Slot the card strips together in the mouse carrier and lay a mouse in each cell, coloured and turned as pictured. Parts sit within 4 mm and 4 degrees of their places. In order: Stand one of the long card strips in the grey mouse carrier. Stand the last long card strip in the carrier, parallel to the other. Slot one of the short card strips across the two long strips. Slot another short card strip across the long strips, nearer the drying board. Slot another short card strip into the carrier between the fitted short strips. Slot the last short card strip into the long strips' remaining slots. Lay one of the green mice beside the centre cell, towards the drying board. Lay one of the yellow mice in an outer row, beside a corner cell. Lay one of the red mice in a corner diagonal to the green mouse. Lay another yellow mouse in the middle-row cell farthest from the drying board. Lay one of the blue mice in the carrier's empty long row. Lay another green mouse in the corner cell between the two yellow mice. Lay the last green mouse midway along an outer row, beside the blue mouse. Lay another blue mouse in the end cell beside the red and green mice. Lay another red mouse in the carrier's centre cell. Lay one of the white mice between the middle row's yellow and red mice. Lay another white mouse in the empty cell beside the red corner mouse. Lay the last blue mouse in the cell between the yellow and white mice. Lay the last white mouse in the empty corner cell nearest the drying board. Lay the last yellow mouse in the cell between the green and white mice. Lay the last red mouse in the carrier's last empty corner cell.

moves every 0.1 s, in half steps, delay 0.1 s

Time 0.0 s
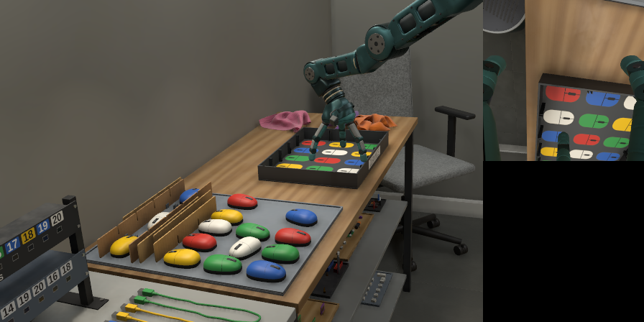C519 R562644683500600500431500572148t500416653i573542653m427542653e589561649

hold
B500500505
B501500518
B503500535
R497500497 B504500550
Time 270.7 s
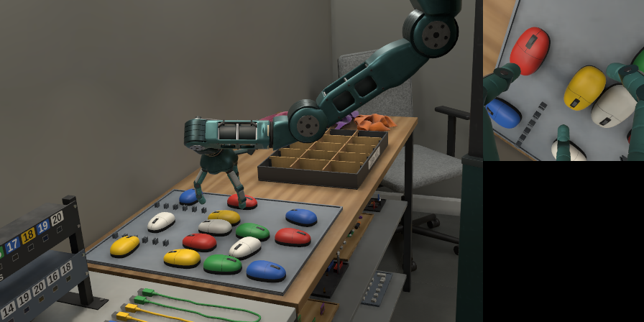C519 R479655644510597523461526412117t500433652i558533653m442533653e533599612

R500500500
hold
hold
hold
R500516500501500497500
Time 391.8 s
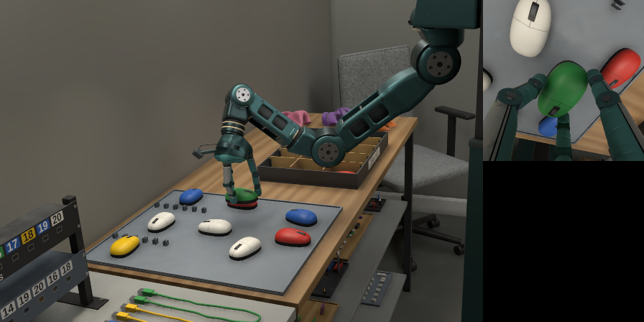C519 R487650640506600506545491589067t500467661i538522664m459524664e548626643

R452508652509460508500
R456510649519448515500
R460508643529438518500
R467506631540430519500
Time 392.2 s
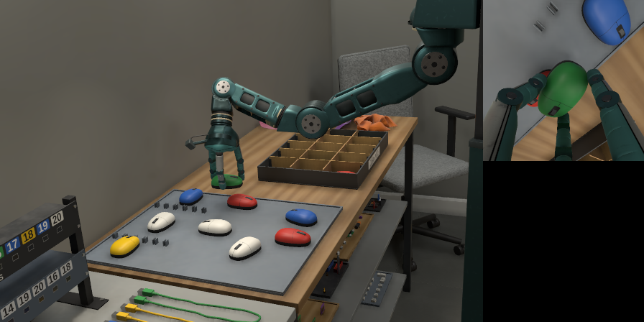C519 R477652673496599516514485598067t500467661i538522664m459524664e542612660

R474506616546428519500
R481504598547426514500
R489502590546424506500
R497500581544424499500
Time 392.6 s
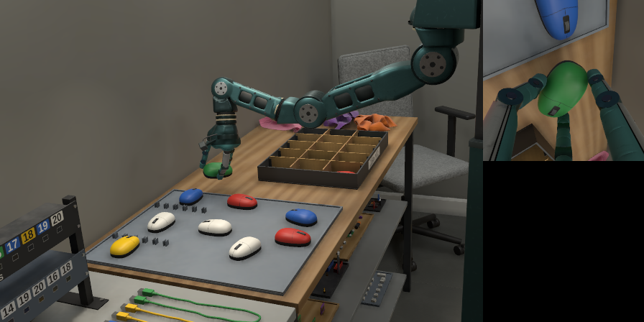C519 R471653698470588537467454582067t500466661i538522664m459524664e542607667

R504500572540424493500
R515496567536422486500
R524492562533422479500
R535490556529422472500
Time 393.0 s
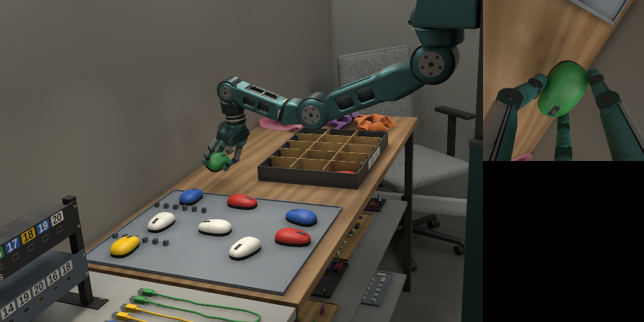C519 R473652715454580538427441535067t500466661i538522664m459524664e545609670

R541490550524424465500
R551488549517426457500
R561486545512428452500
R571486544506432448500
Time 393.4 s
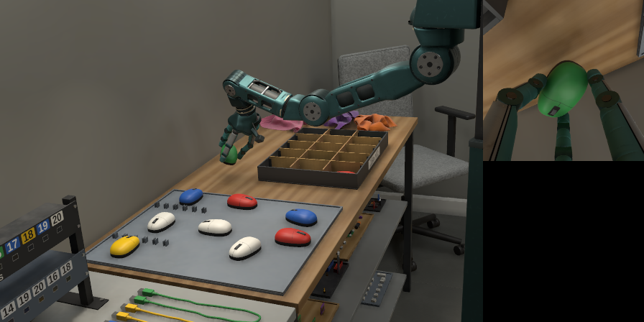C519 R483650726459588525409464479067t500466661i538522664m459524664e547608675

R579490544503434444500
R590494551501434443500
R603498559497436444500
R615504570493440452500
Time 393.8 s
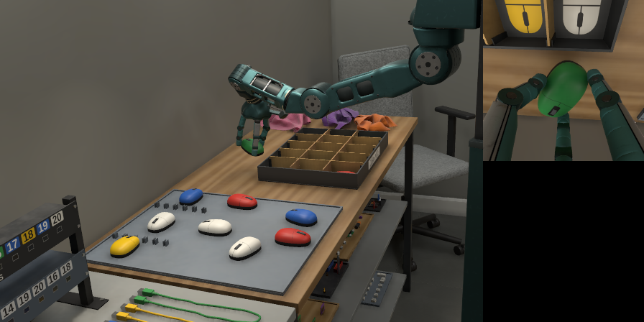C519 R502648736489599512424499435067t500467661i538522664m459524664e548604681

R623506580490444463500
R613508575493458479500
R592510565495472491500
R566508548497484497500
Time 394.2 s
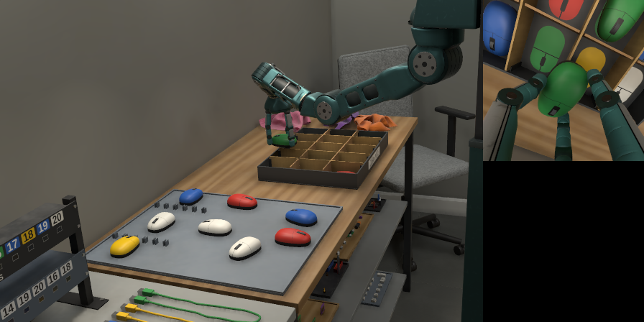C519 R528650752508599506453509412067t500467661i538522664m459524664e559612689

R545506534500492500500
R525504517
hold
hold
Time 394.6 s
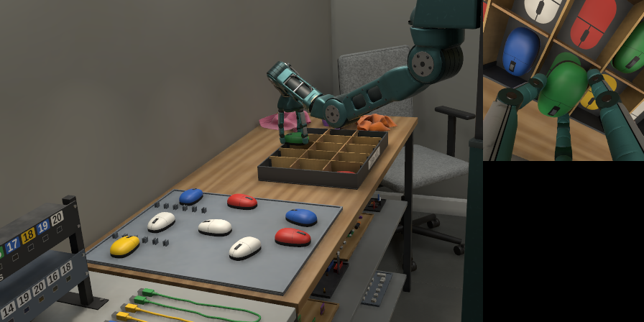C519 R536651759508599506458509410067t500467661i538522664m459524664e566616692

hold
R500504500t500505499m506497500
R501512502
R500526500
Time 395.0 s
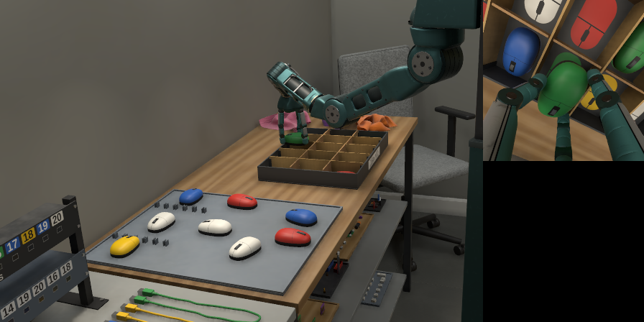C519 R536652759508599506458509410067t500466661i538522664m459524664e566616692

R500538500
R500542500
R500538500t500504500
R500532500
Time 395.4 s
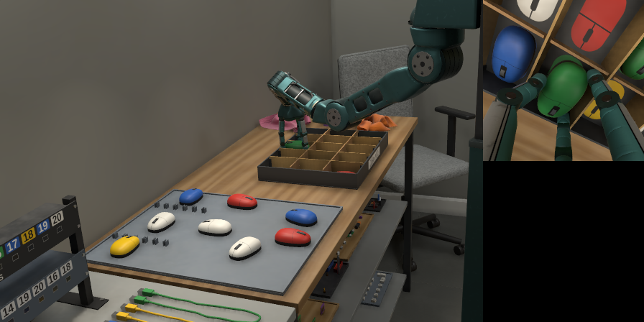C519 R536660759508599506458509410067t500466661i538522664m459524664e567618691

R500526500
R500516500
R500510500
hold
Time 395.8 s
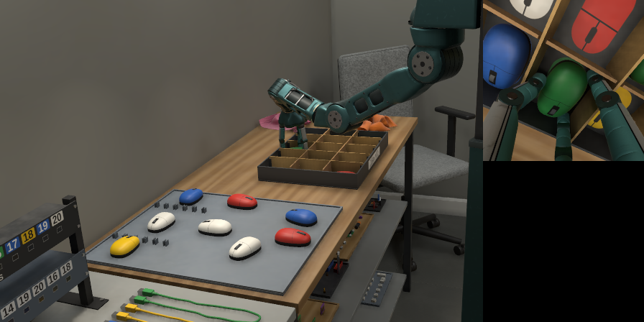C519 R536665759508599506458509410067t500466661i537522664m459524664e567620691

hold
hold
Rt500499500
hold
Rt500499500
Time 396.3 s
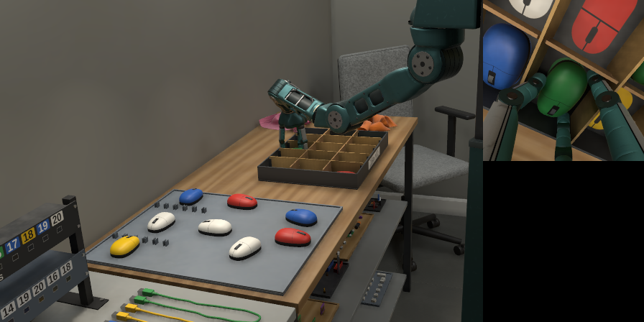C519 R536665759508599506458509410067t500465661i537521664m460523664e567620691

Rt500499500
R500500500499498498500m502498500
Rt500499500i497498500
Ri497498500
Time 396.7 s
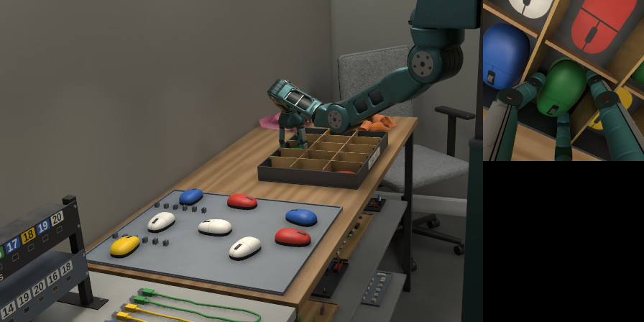C519 R536665759509599506458509410066t500464661i537521664m460523664e567619691

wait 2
R499500498m501499500
R499498496
R499496496
R499494496i498499500
R499490496
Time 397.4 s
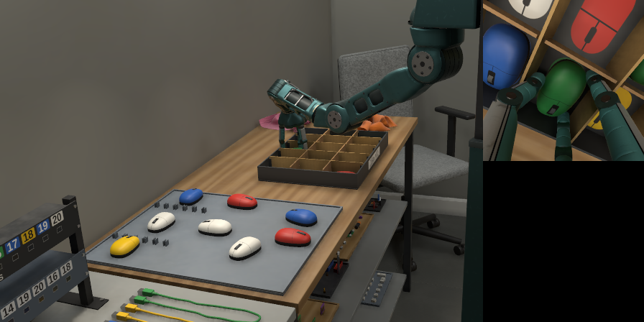C519 R536665759509599506458509410066t500463661i536521664m461523664e567620691

R499486498t500499500
R499482498
R500478500
R498470501t500499500
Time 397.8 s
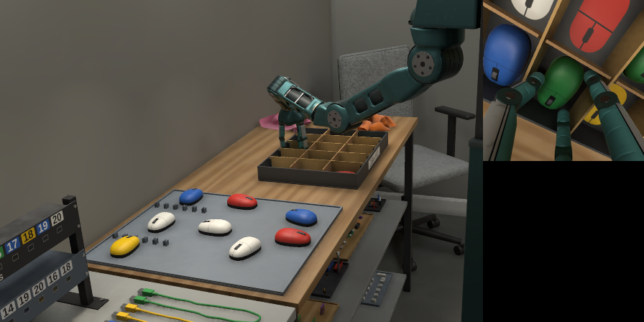C519 R536662758509599506458509410065t500463661i535520664m462522664e567619691

R500462500
R500462500
R500468500
R500482500t500499500
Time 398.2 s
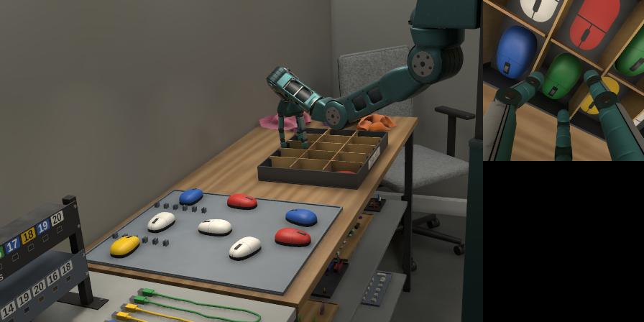C519 R536654758509599506458509410066t500462661i535520664m462522664e566617692

hold
hold
R483496487496494501500t500493497
R464492472495484504500t500493497
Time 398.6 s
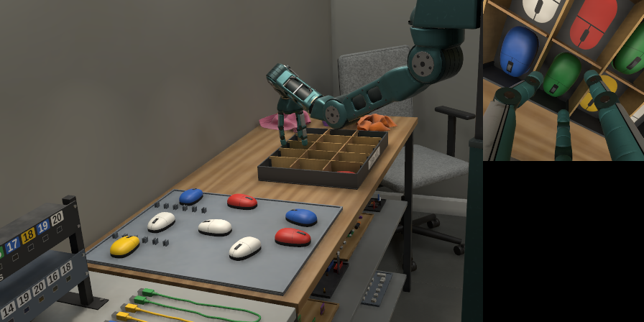C519 R535652757509600505460508409067t500460661i535520664m462522664e565616692

R447490458495476504500t500493497
R435492448494470502500t500493496
R423494437494462500500
R414494429496458499500t500499496
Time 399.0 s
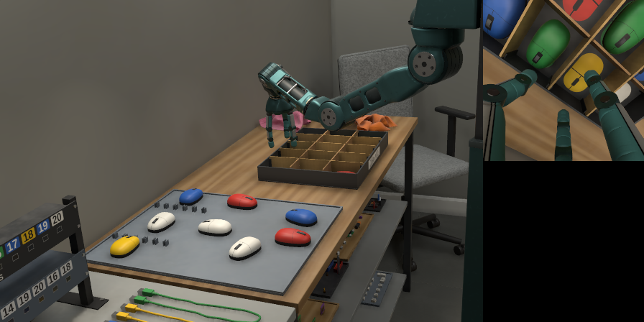C519 R523651748506600503477504403072t500452657i535520664m462522664e562617688

R407494421496454501500t500505497
R403496416497450503500
R402496410497446503500
R400496406497444503500
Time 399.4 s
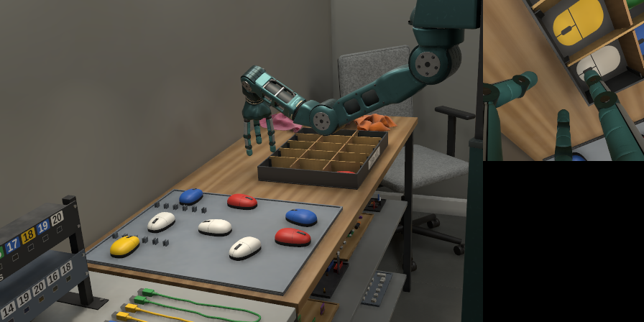C519 R500650728505600502519501402070t500455653i535520664m462522664e552616676

R402498406499444503500
R404500405499446504500
R407500406500446506500
R412502409502448508500
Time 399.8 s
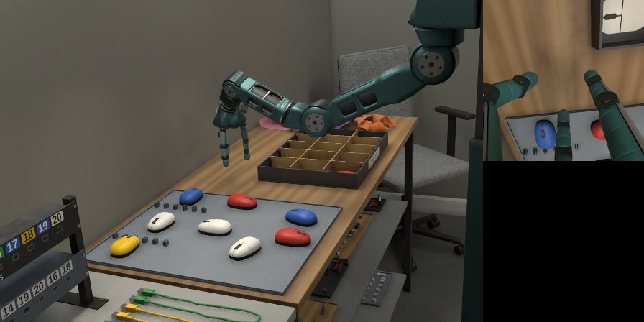C519 R481649710502600503553501415070t500455653i535520664m462522664e547614669

R417504413502450508500
R425506417502454508500
R434508427503460510500
R444512436503464510500
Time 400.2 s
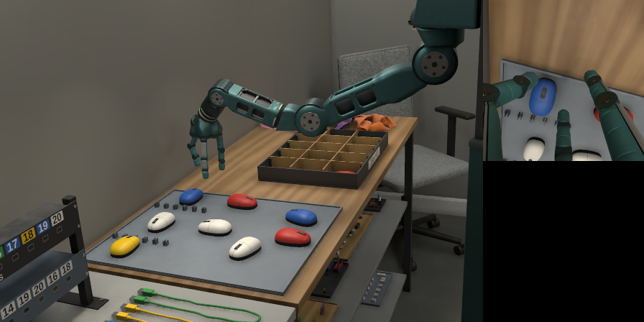C519 R463651691496600505580506440070t500455653i535520664m462522664e541610660

R456518447501470508500
R468522460500478506500
R483526480501490504500
R494530496
